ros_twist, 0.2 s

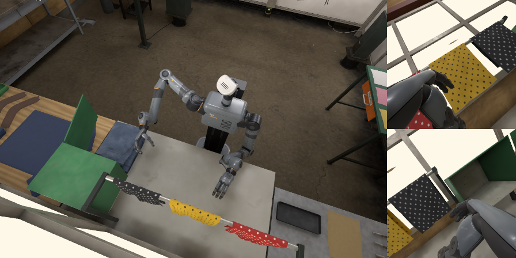R 512 -385 1140, 50 81 -30, 85 -52 1, 72, tips 16 2 123, 28 91 124, 6 91 124, -17 91 121. L 600 127 1110, 80 -17 -58, -57 11 -81, 72, tips 17 -3 123, 28 -91 125, 6 -91 125, -17 -91 121. Base. Camera 923 37 2290, -50 -14 -86, -35 93 5

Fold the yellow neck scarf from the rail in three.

right_twist: {linear: {x: 0.002, y: 0.006, z: -0.001}, angular: {x: 0.00, y: 0.00, z: 0.00}}
right_gripper: {position: 0.072}
right_thumb: {thumb_x: 0.000, thumb_y: 0.000, thumb_z: 0.000}
right_index: {index_x: 0.000, index_y: 0.000, index_z: 0.000}
right_middle: {middle_x: 0.000, middle_y: 0.000, middle_z: 0.000}
right_ring: {ring_x: 0.000, ring_y: 0.000, ring_z: 0.000}
left_twist: {linear: {x: -0.003, y: 0.005, z: 0.000}, angular: {x: 0.00, y: 0.00, z: 0.00}}
left_gripper: {position: 0.072}
left_thumb: {thumb_x: 0.000, thumb_y: 0.000, thumb_z: 0.000}
left_index: {index_x: 0.000, index_y: 0.000, index_z: 0.000}
left_middle: {middle_x: 0.000, middle_y: 0.000, middle_z: 0.000}
left_ring: {ring_x: 0.000, ring_y: 0.000, ring_z: 0.000}
cmd_vel: {linear: {x: 0.000, y: 0.000}, angular: {z: -0.09}}
